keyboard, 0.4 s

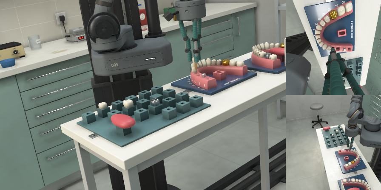R 137 321 1262, -1 100 -1, 94 1 -35, 19. Base. Camera 390, -5 32 94, 99 14 0

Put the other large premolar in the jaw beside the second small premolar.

> f30 x4
